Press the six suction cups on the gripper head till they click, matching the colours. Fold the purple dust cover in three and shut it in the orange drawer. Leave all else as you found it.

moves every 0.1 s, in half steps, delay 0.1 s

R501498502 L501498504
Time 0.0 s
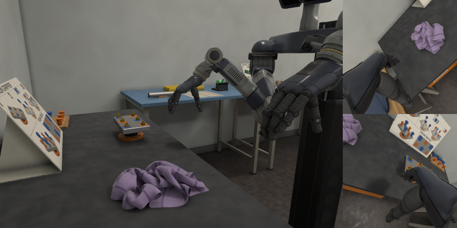C514 R520555481500600500402500480096t515488623i521606624m504606625r487607622l472604602e599555476 L566538365500600500598500520096t515512623i521394624m504394625r487393622l472396602e649537365

hold
Ri501500500r500489501l500498501
R503500503i502500500m501500500r500458494l502476507
Rm502500500r502436467l506446496 L503498501
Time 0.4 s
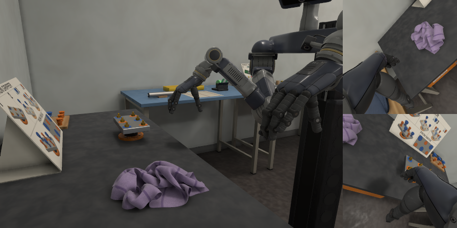C514 R520555481500600500402500480096t515488623i522605624m504606625r487600622l472603603e599555476 L566538365500600500598500520096t515512623i521394624m504394625r487393622l472396602e649537365

Rm502500500r503448447l507438468
Ri501500500r502475456l504461454
Rl502488462
hold
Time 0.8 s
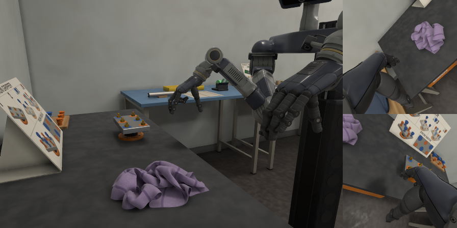C514 R520555481500600500402500480096t515488623i523605624m506606625r490539572l478538570e599555476 L566538365500600500598500520096t515512623i521394624m504394625r487393622l472396602e649537365

Rr500501495l501500494
R501494502r500500498l500500498 L501494504
R501480502r500500498e500482500 L501480504e500482500
R501464504r500500498e500464500 L501464504e500464500
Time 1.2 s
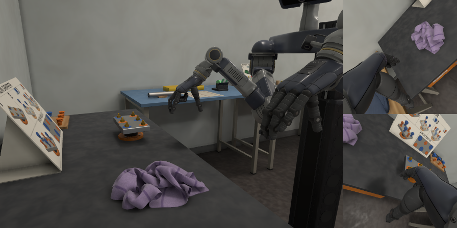C514 R520554481500600500402500480096t515488623i524605624m506606625r490540568l479539560e599555475 L566537365500600500598500520096t515512623i521394624m504394625r487393622l472396602e649536365

R503452503r500500498e499454498 L503452503e497456499
R503450503e497454497 L503448503e497454497
R501454502r500501499e497458499 L501452502e497456499
R501458502e498458501 L501456502e498458501
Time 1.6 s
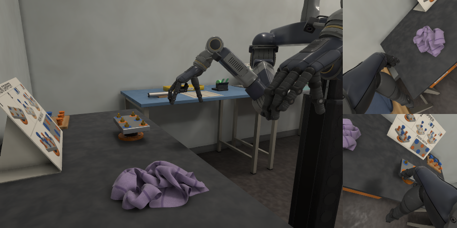C514 R520544481500600500402500480096t515488623i524605624m506606625r490540567l478539560e599546475 L566526365500600500598500520096t515512623i521394624m504394625r487393622l472396602e649527364

R501460502e501460502 L501460502e500462500
R503468503e506466504 L503468503e503468503
R503484503e506482504 L503484503e503482503
hold
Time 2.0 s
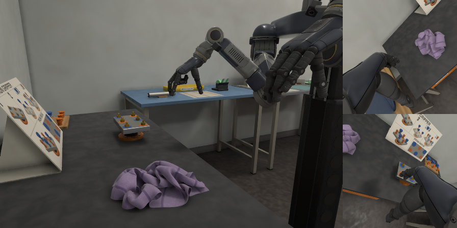C514 R520536481500600500402500480096t515488623i524605624m506606625r490540566l478539560e599537475 L566519365500600500598500520096t515512623i521394624m504394625r487393622l472396602e649519365

R501500502
hold
hold
hold
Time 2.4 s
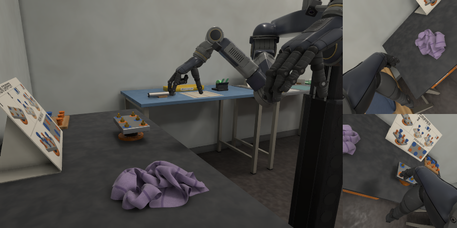C514 R520537481500600500402500480096t515488623i524605624m506606625r490540566l478539560e599537476 L566519365500600500598500520096t515512623i521394624m504394625r487393622l472396602e650518365

R501496502
R494492500499498503500
R483484495496496508500e482500504
R473474491495492510500e473502508
R464468490496490512500e463498509
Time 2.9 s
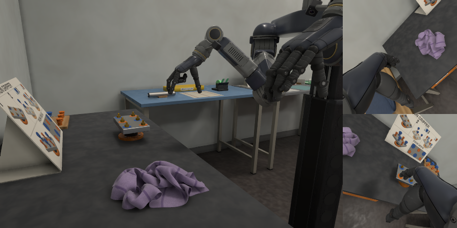C514 R518535480498600499402498479096t515488623i524605624m506606625r490540566l478539560e598536476 L566519365500600500598500520096t515512623i521394624m504394625r487393622l472396602e650518365

R455460487497490516500e456498514
R450452486496488518500e449498518
R446446486497484520500e442498523
R442446487497482522500e437498531
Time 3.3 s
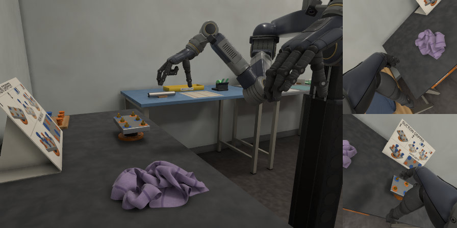C514 R507526477487599496405486471096t515488623i524605624m506606625r490540566l478539560e588536479 L566519365500600500598500520096t515512623i521394624m504394625r487393622l472396602e650518365

R440446488500482523500e433498539
R441448490502480523500e430498547
R441454496503480520500e428496554
R441462502504480518500e429496562
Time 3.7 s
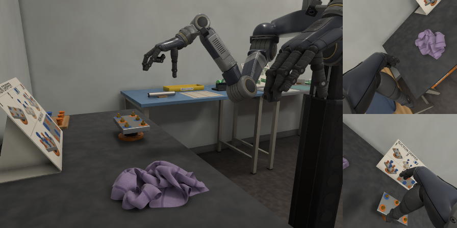C514 R493515473472596494414472458096t515488623i524605624m506606625r490540566l478539560e573535487 L566519365500600500598500520096t515512623i521394624m504394625r487393622l472396602e650518365

R443474508507480514500e430494572
R444488516510480509500e434494582
R446502526508482505500e441494590
R448518538509484501500e449494595
